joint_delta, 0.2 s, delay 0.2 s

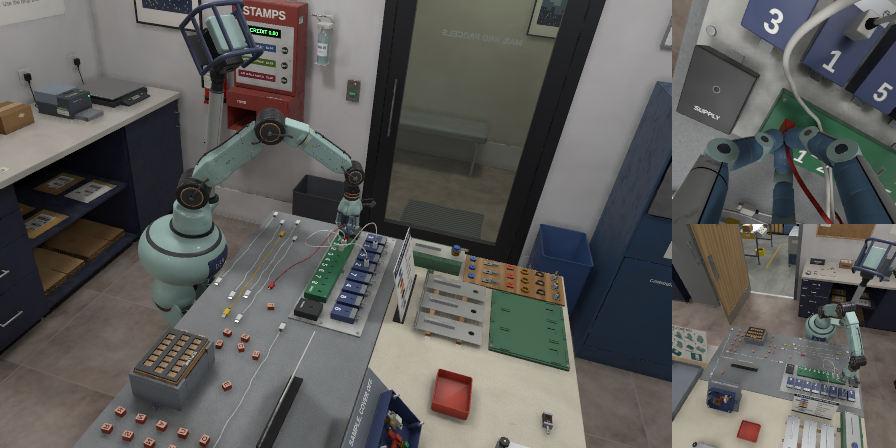R joints -22 33 84 -4 55 114, 514 206 958, 0 -1 -100, 0 -100 1, 4, tips 0 -10 146, 9 4 147, -9 5 146. Torso joints 274. Base. Camera 885 -1425 2023, -21 82 -53, 95 30 8

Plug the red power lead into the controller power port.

R500515502499484502501t500500500i500500500m501500500 B500500500
